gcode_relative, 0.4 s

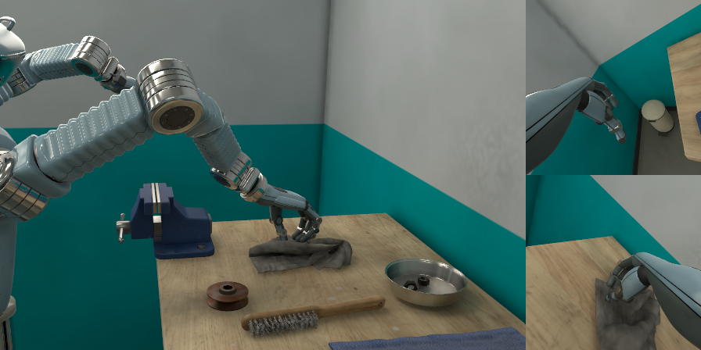R 571 -449 16, 0 0 -100, 86 -50 0, 17, tips 16 73 126, 25 106 127, 7 106 127, -11 107 123, -28 110 106. L 538 -68 222, 0 0 -100, -98 18 0, 65, tips 16 -43 128, 25 -124 127, 6 -124 127, -11 -125 122, -28 -127 106. Camera -475 -1027 500, 81 51 -27, 54 -84 3

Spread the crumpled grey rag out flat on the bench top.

T1 G91 G1 X-3.6 Y15.8 Z-0.2 A-0.1 B-0.2 C7.0 S18.4
T1 M100 (thumb) -0.3 -0.5 -1.0
T2 G91 G1 X3.3 Y-32.3 Z-17.9 A0.1 B-0.2 C-5.7 S39.5
T2 M100 (thumb) 0.2 -14.6 -0.4
T2 M100 (index) 0.0 5.6 0.0
T2 M100 (middle) 0.0 6.7 0.0
T2 M100 (ring) 0.0 5.6 0.0
T2 M100 (little) -0.1 4.5 -0.2
